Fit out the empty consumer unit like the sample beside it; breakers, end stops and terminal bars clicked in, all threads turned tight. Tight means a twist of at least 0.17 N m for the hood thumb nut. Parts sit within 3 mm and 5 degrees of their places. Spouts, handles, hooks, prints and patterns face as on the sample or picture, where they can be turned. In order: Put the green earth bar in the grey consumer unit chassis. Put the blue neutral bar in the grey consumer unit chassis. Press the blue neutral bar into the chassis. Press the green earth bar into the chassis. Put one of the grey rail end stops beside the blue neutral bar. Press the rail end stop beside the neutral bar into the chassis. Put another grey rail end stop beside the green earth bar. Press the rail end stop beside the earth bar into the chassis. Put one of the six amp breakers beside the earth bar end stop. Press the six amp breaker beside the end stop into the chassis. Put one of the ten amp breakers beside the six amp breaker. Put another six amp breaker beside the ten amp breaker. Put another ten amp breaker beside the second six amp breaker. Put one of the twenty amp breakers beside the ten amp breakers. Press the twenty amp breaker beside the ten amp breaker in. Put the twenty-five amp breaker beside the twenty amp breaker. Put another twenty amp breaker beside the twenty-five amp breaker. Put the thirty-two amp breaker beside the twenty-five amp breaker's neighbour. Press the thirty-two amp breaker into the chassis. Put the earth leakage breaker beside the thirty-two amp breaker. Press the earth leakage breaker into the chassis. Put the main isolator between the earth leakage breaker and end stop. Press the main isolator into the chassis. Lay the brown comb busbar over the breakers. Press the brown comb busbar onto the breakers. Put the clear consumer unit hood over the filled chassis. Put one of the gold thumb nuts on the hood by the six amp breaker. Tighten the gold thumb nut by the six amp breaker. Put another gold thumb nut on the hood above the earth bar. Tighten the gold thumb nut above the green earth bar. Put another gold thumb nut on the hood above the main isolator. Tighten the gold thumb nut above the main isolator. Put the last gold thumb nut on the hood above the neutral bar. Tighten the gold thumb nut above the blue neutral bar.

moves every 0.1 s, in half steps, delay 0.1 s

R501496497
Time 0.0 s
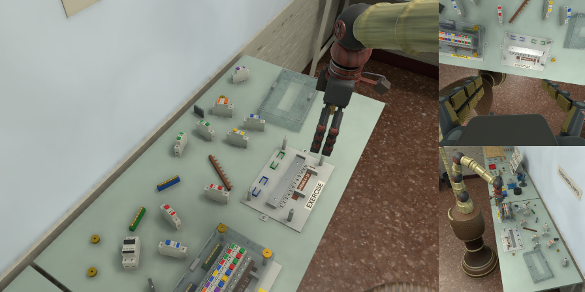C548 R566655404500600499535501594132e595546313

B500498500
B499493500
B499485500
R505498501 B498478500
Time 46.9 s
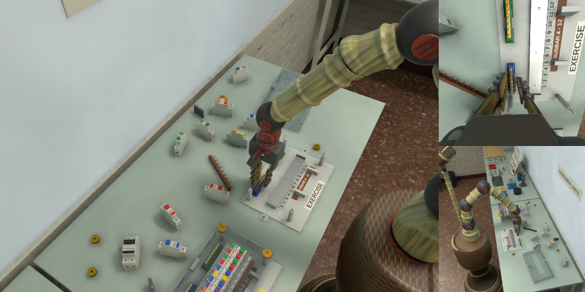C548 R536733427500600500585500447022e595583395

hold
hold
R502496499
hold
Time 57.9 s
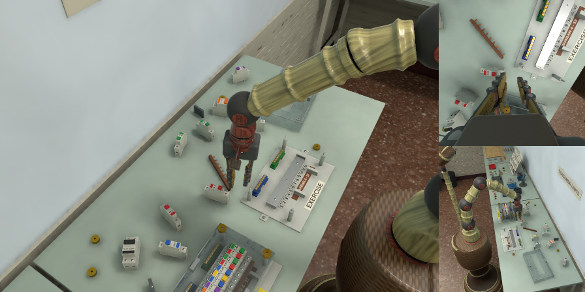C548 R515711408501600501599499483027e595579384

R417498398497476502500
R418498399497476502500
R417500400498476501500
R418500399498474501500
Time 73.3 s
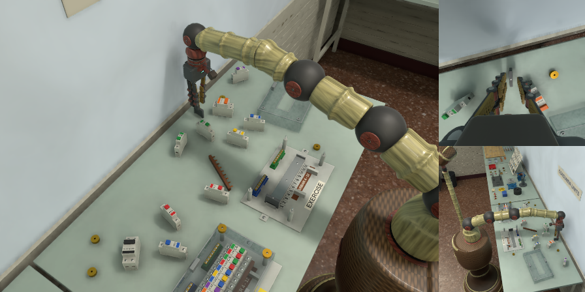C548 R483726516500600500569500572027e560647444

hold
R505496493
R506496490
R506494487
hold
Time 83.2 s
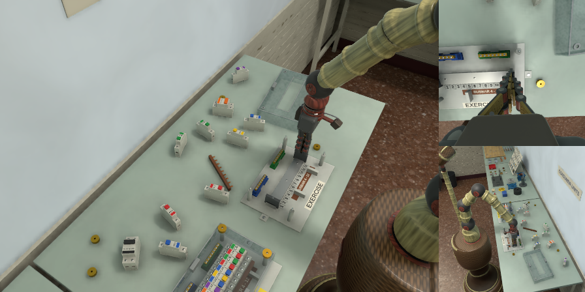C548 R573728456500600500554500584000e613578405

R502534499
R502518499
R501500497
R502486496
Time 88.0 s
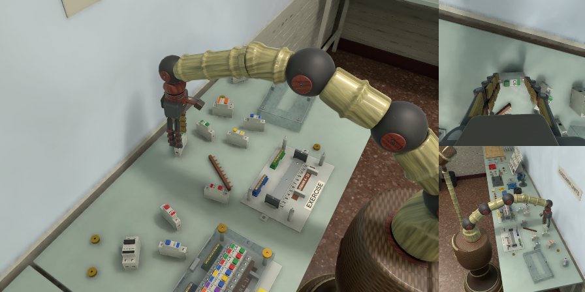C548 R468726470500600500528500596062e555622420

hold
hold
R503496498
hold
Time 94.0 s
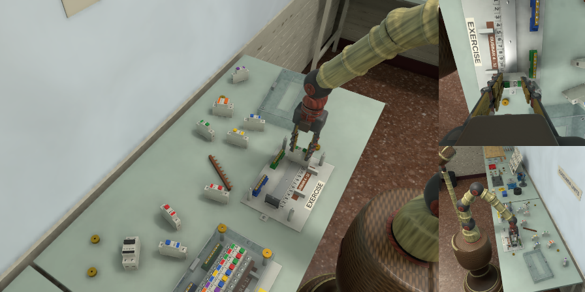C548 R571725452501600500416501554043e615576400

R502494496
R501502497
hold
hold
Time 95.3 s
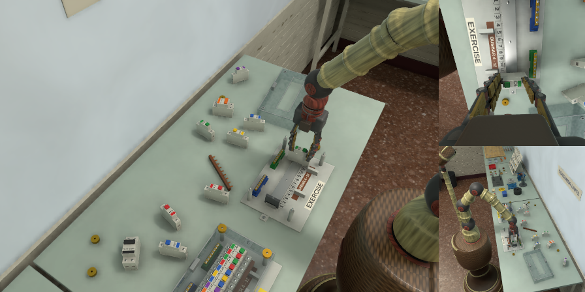C548 R571725452500600500416500554052e615576400

hold
hold
hold
hold
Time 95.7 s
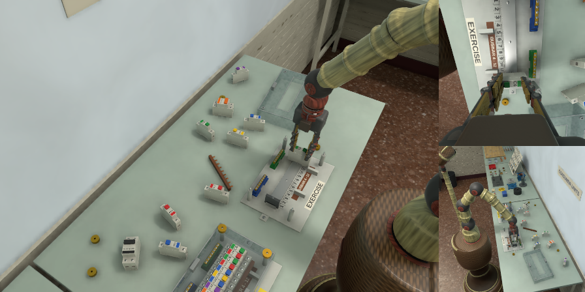C548 R571725452500600500416500554043e615576400

R502500496
R502510496
R502522496
R501532497
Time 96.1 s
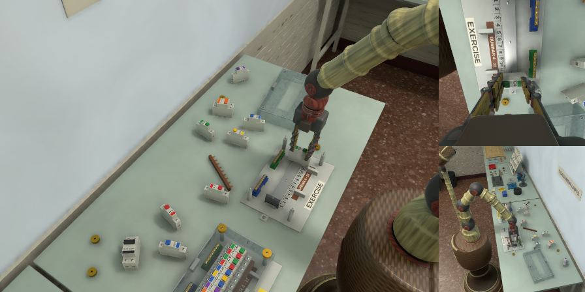C548 R571725452500600500416500554043e615576401

R501544497
R502548496
hold
R502550496
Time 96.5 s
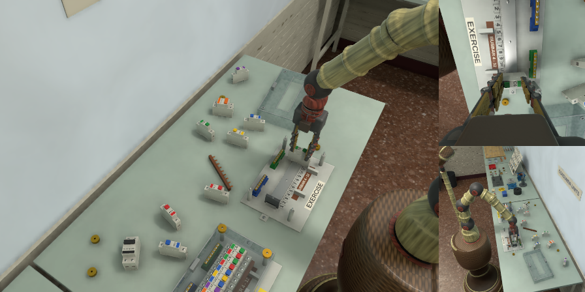C548 R571725452500600500416500554043e613577402

hold
hold
R502534496
R502518496
R502506496
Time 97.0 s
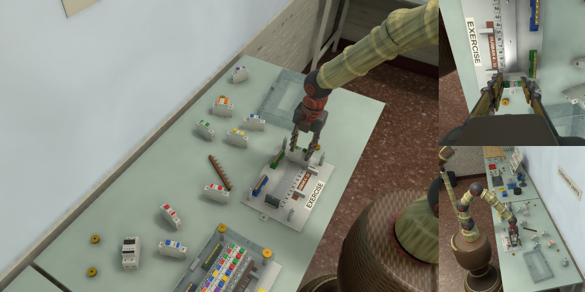C548 R571725452501600500416500554043e613577402

R502496496
R502494496
R502492496
hold
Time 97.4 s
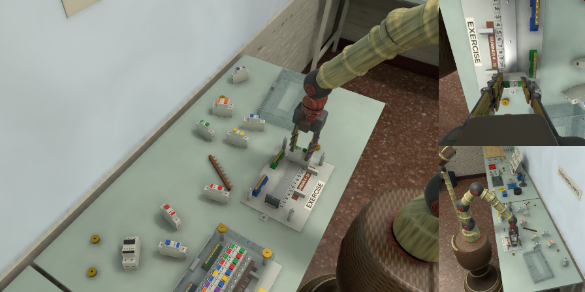C548 R571725452501600500416501554043e615576401

hold
R502494496501500502515
R502496496
hold
hold
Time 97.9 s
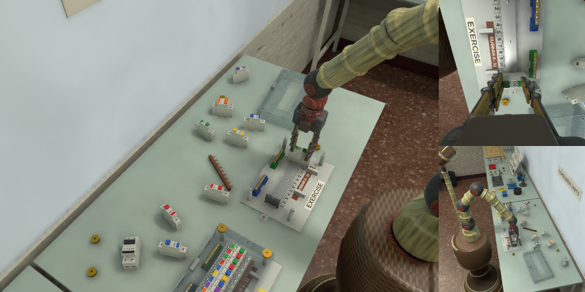C548 R571725452501600500416501554043e615576400

hold
hold
R500498500
hold
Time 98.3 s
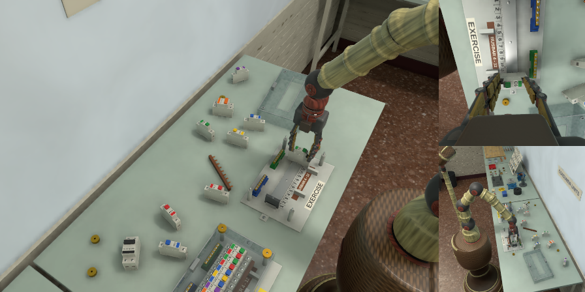C548 R572725452500600500416500554058e615576400

hold
hold
hold
R502480499
R498458497
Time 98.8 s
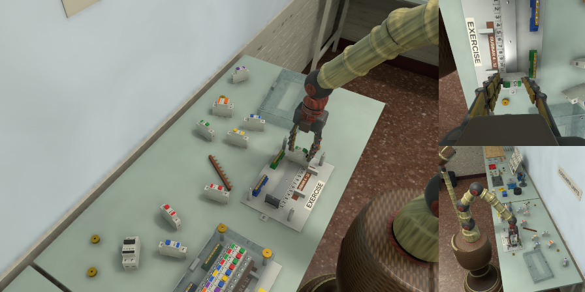C548 R571725452500600500416500554058e615576400

R487436489
R469430479500500500504
R435448464500504500500
R404476447498508501500
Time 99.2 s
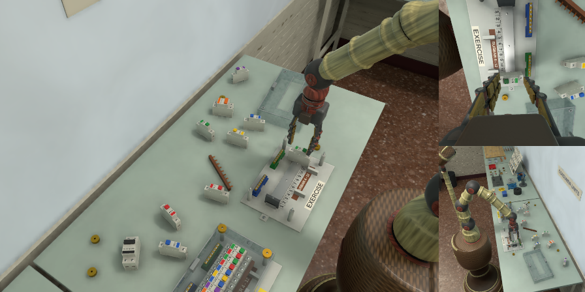C548 R568714450500600501416499554058e619572394

R388494438497508499500
R384498436498508501500
R383498434499508503500
R385498433499508503500
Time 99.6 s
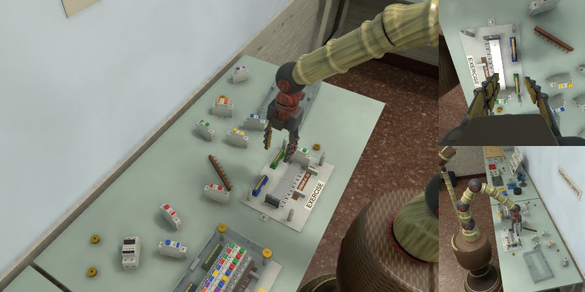C548 R546711439501600501419500559062e610574392

R385498433499508503500
R384498436497508502500
R382498437497508502500
R382500437499508503500
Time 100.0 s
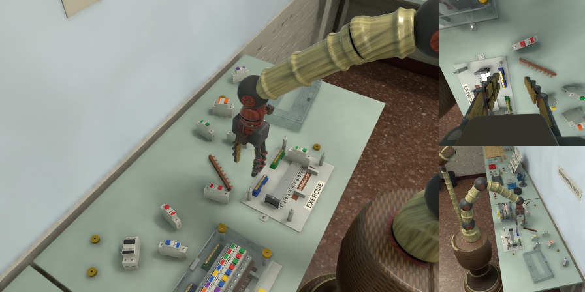C548 R521711425501600501423500564062e596578390

R383500434499508503500
R386500435499508503500
R384498436499508503500
R388500438498508504500
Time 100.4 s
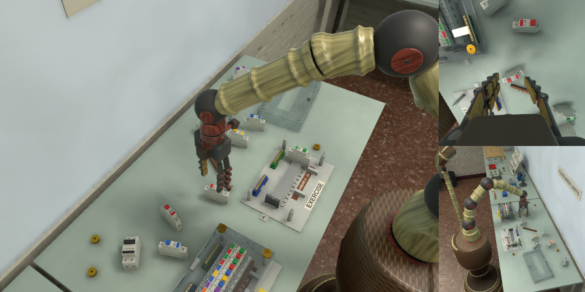C548 R495711411501600501427500568062e580585387

R396500445498508504500
R413504453499508503500
R435516464
R458530476
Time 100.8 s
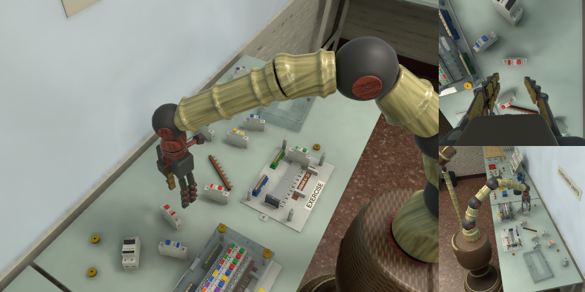C548 R472711399501600501431500573062e565595383

R478528490
R495518499
R503506501
hold
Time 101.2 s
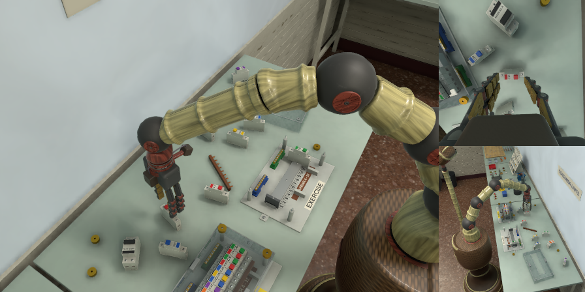C548 R466717395501600501432500573062e560600382

hold
hold
hold
hold
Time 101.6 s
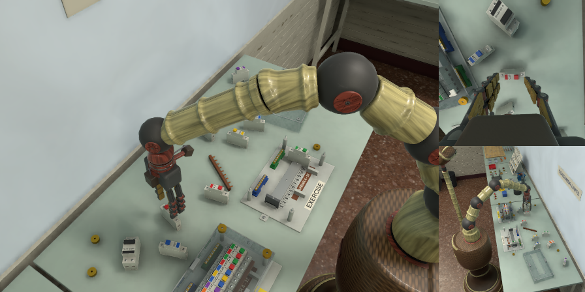C548 R466717395500600500432500573062e560600382

R504496502
hold
R502496503
hold
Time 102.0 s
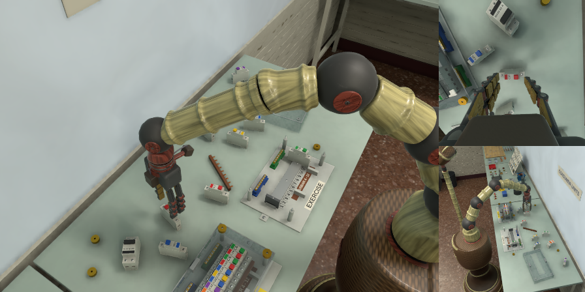C548 R466717396500600500432500573062e560600382

hold
hold
R504508500
R504520500
R503530501
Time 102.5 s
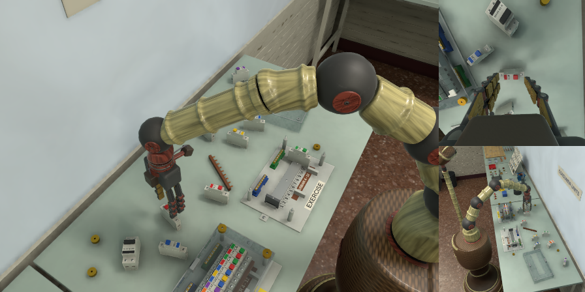C548 R466718396500600500432500573062e560601382

R501532502500500500471
R504528502
R505520501
hold
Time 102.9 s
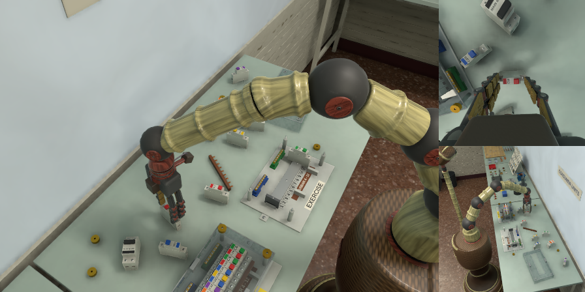C548 R466725396500600500432500573062e557604382

R503498501
hold
hold
hold
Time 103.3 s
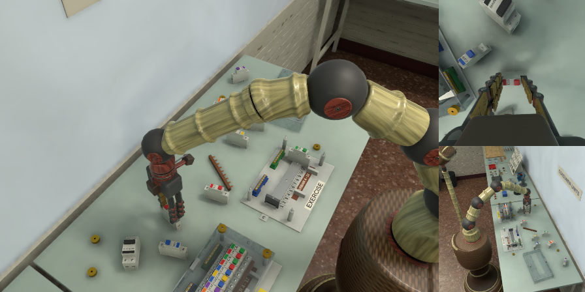C548 R466727396500600500432500573045e557604382

hold
R503480501
R503458501
R503424501
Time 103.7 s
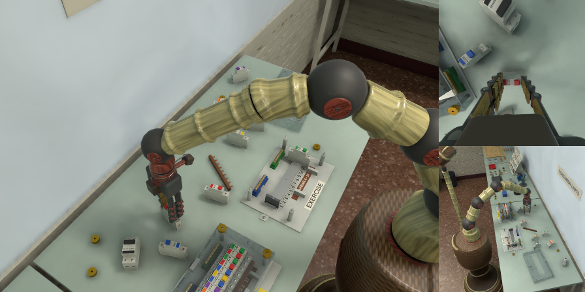C548 R466726396500600500432500573043e557604382

R506400503
R516390507
R526400513500504500500
R539434519499528498500
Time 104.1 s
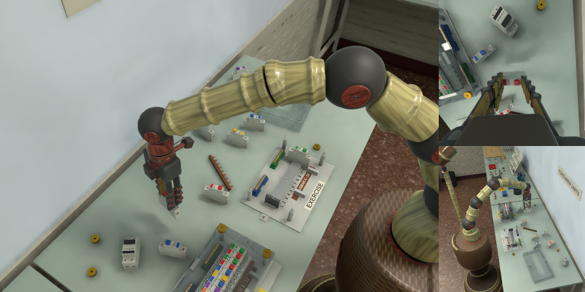C548 R467707396500600501432499573043e564596382

R553468527499552498500
R569492536497568499500
R585496543498574501500
R594496547500574500500
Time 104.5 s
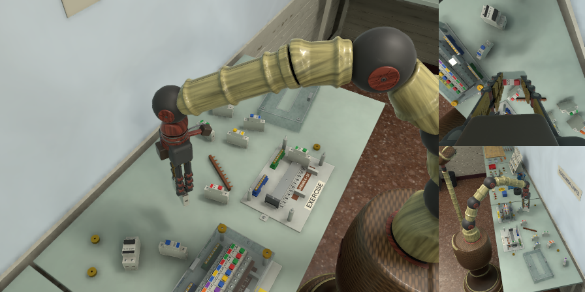C548 R478698401500600500459500591043e574588383

R596494546499574498500
R593496545499576498500
R593498548499576498500
R594498547501576497500
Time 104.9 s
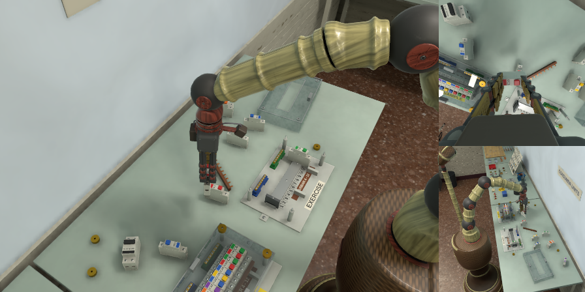C548 R498698411499600500515501599043e588580386

R594496547501576497500
R593496545499574498500
R592496546500574500500
R594498547500576500500
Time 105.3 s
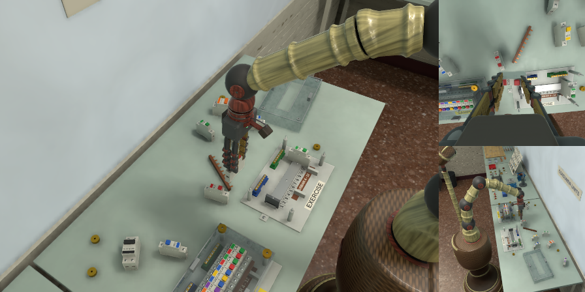C548 R517698421499600500565501576043e601575387

R594498547499576498500
R593496545501574497500
R593496545501574497500
R593498545502576499500
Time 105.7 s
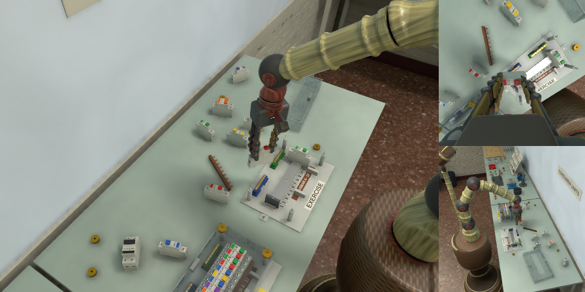C548 R537698431499600500596501529043e613571386

R592498546500576500500
R584498541499572498500
R574500536501566497500
R556508528501552497500
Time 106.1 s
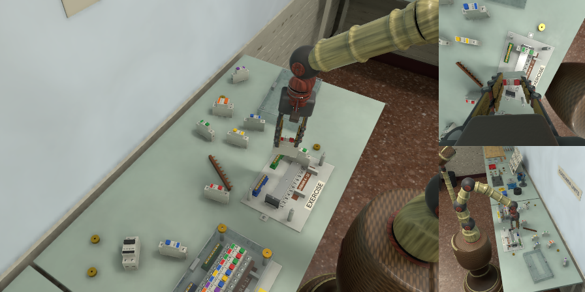C548 R556699440499600499596501473043e623569385

R540516521502534499500
R529534518502518499500
R522550515
R515560510
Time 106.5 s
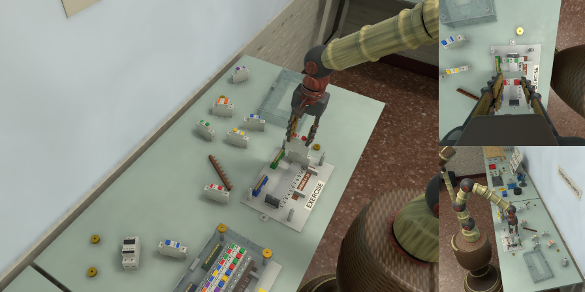C548 R566703445500600500585500447043e624570387

R508556507
R505538501
R504518500
R503504498
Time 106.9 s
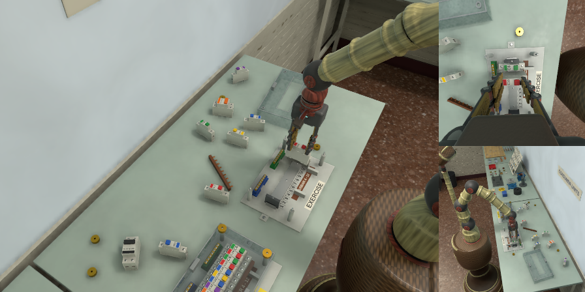C548 R568715447500600500585500447043e619573392

hold
Re488496511
hold
hold
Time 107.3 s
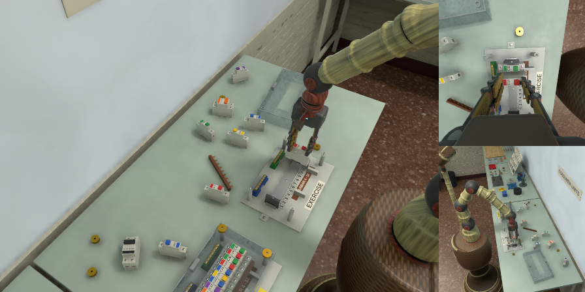C548 R568716447500600500585500447043e619573393

R503508505
R505518509
R506522506
R504518502
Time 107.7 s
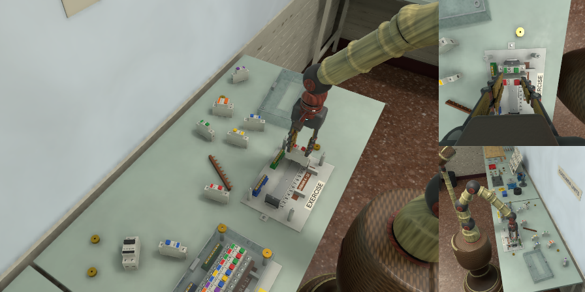C548 R568718448500600500585500447043e617573395

R504516500
R504516500
R504516500
R503516498
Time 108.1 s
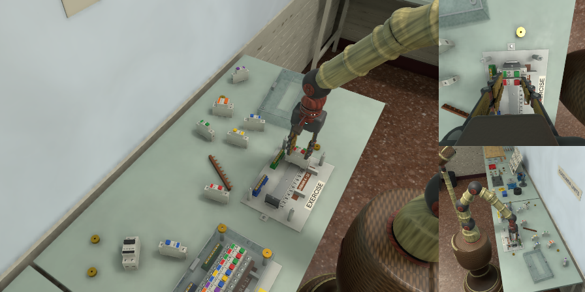C548 R569723449500600500585500447043e615575398

R503522498
R503532498
R503536498
R504544500
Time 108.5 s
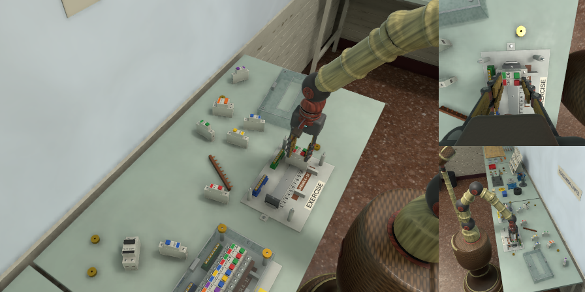C548 R569725449500600500585500447043e614576399

R503546501
R504544500
R503528498
R503512498
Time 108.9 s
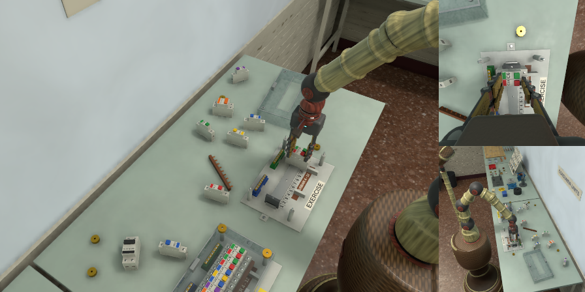C548 R569725449501600500585500447043e613577400

R503502498
R504494500
R504490500
hold
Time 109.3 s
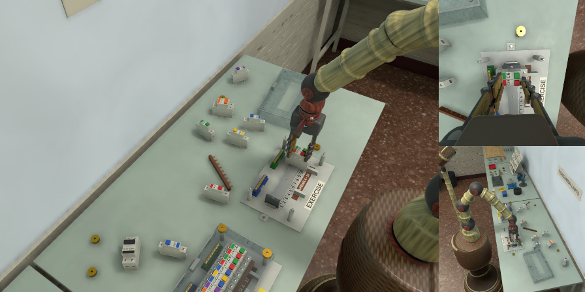C548 R569725449501600500585500447043e614576399

hold
hold
hold
R503492501501500502515
R502496499
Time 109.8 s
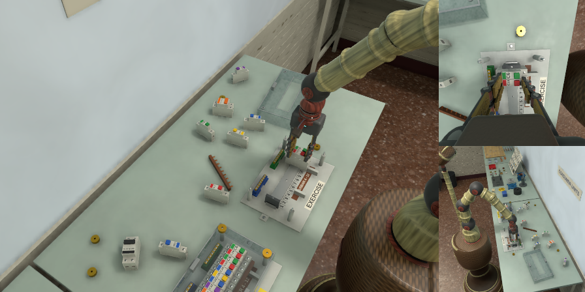C548 R569725449500600500585500447043e614576399

hold
hold
R502498499
hold
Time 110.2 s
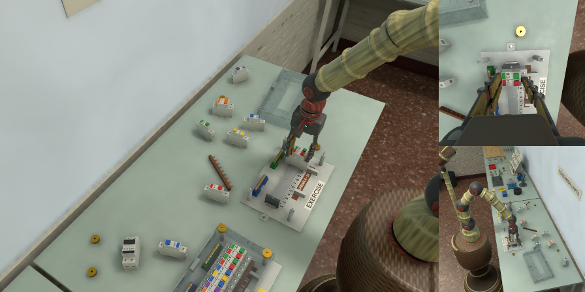C548 R569725449500600500585500447056e614576399

hold
hold
R502496499
hold
R501496497
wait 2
